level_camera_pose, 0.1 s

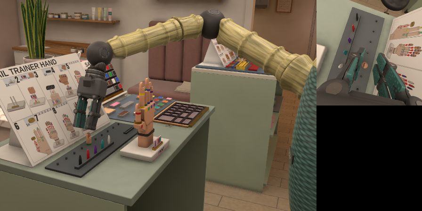R -228 395 1037, -17 90 -39, -92 0 38, 31. Camera 481, 1 30 95, 100 -2 0
R443599509483590461408500538031

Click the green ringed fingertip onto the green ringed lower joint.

R443602509484590460407500537021
